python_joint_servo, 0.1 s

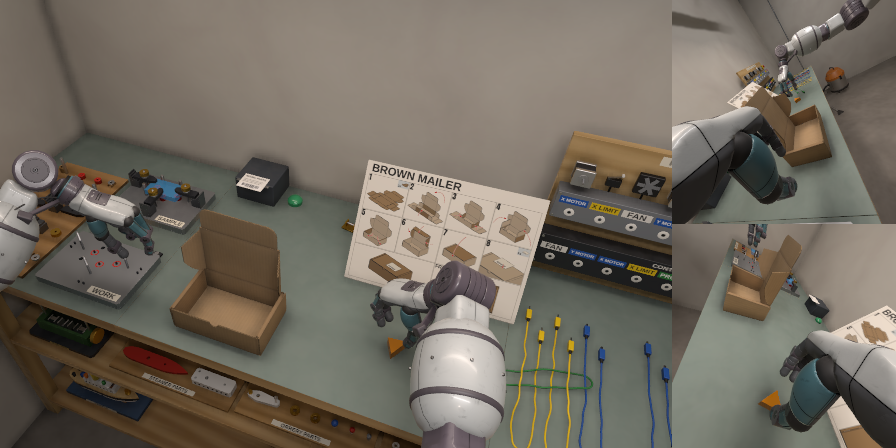R joints 85 40 -47 61 88 -75 -52, 885 -333 84, 0 0 -100, 48 88 0, 52, tips 21 22 153, 30 94 154, 6 94 155. L joints 66 29 -9 83 77 -93 -50, 801 254 157, 8 -23 -97, -33 91 -25, 24, tips 21 -27 153, 22 -89 154, 8 -54 93. Torso joints 472. Base. Camera 195 -451 1009, 69 26 -68, 38 -92 3
right.servo_j([1.478, 0.693, -0.819, 1.071, 1.530, -1.301, -0.910])
right.gripper.move(0.052)
right.move_thumb(0.021, 0.022, 0.153)
right.move_index(0.030, 0.094, 0.154)
right.move_middle(0.006, 0.094, 0.155)
left.servo_j([1.156, 0.498, -0.160, 1.443, 1.352, -1.622, -0.880])
left.gripper.move(0.024)
left.move_thumb(0.021, -0.027, 0.153)
left.move_index(0.022, -0.089, 0.154)
left.move_middle(0.008, -0.054, 0.093)
torso.move(0.472)
base.move(0.000, 0.000, 0.000)

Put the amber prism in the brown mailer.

right.servo_j([1.461, 0.683, -0.817, 1.049, 1.526, -1.285, -0.935])
right.move_index(0.030, 0.094, 0.155)
right.move_middle(0.006, 0.095, 0.155)
left.move_thumb(0.022, -0.027, 0.153)
left.move_middle(0.009, -0.054, 0.093)
